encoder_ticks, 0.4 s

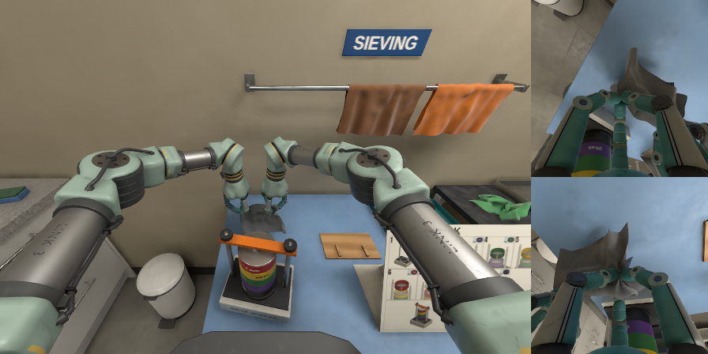R joints 94 3 -114 52 -94 85 -17, 622 -23 934, -1 6 -100, -80 -60 -3, 3, tips 0 -10 143, 8 4 143, -9 5 143. L joints 93 15 -107 64 -104 87 -2, 615 92 936, 1 -7 -100, 92 -39 4, 3, tips 0 11 145, 6 -3 143, -9 -4 144. Torso joints 402. Base. Head 0 36. Camera 116 1 1453, 81 0 -59, 0 -100 0
3118,2082,750,2636,981,3019,1849,3,0,-10,143,8,4,143,-9,5,143,3104,2224,827,2779,870,3034,2029,3,0,11,145,6,-3,143,-9,-4,144,402,0,0,2048,2049,2457

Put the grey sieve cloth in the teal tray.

3121,2082,745,2639,987,3015,1851,0,0,0,138,-6,-3,134,6,-4,133,3106,2225,825,2782,872,3033,2031,0,0,-1,137,-9,5,133,9,5,132,447,0,0,2048,2049,2455
